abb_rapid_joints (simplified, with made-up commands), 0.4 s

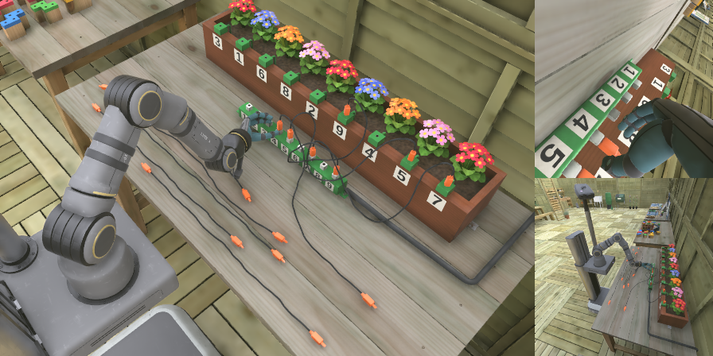R joints -26 52 -18 108 -7 -58 -65, 628 104 72, 91 -32 -25, 33 94 -3, 39, tips 12 14 104, 17 65 105, 4 65 105. Torso joints 565. Base. Camera 12 -572 1035, 40 45 -79, 75 -66 0
MoveAbsJ [-26.4,52.0,-18.0,107.9,-7.4,-57.5,-65.4], v10, fine, tool0;
g_MoveTo 38.8;
Set_thumb [12.5,13.8,104.3];
Set_index [17.2,65.3,105.4];
Set_middle [3.5,65.1,105.5];
Set_torso [565.0];
Set_base [0.0,0.0,0.0];

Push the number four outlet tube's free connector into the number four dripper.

MoveAbsJ [-33.4,33.1,-19.1,128.8,7.1,-49.6,-72.1], v300, fine, tool0;
g_MoveTo 39.0;
Set_thumb [12.6,13.8,104.2];
Set_index [16.6,65.1,105.5];
Set_middle [3.6,64.6,105.7];
Set_base [0.0,0.1,0.0];
